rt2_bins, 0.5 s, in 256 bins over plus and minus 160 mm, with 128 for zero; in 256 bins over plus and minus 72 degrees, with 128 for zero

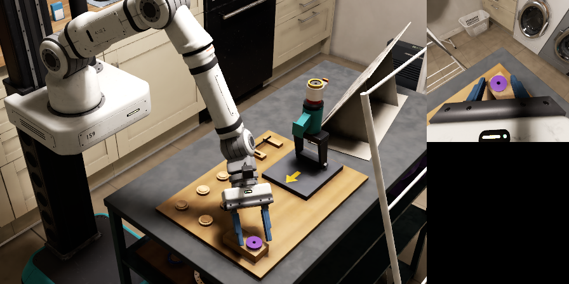R 727 -9 56, 60 -44 -67, -58 -81 1, 56. Base. Camera 1266 -724 969, -55 60 -58, 74 67 -2

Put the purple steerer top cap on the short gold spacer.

0 128 128 126 128 128 128 219 128 128 128
